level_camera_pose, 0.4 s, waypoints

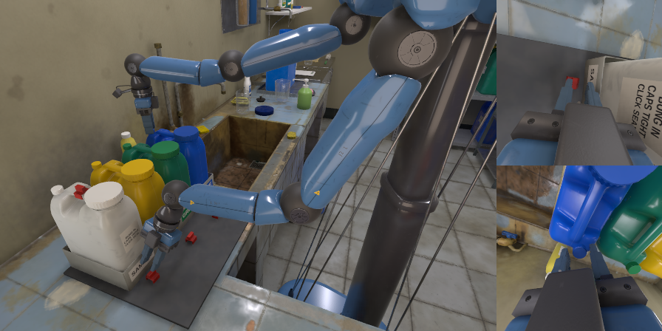R -370 424 941, -1 100 0, 19 0 -98, 39. L -282 640 510, -41 88 -25, -86 -27 43, 27. Base. Camera 1039, -1 53 85, 100 1 0
R407606485499600500519500402039 L429660377459588475414473543027 B500500500

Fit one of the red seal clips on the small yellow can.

R407605485500600500518500402039 L430662378
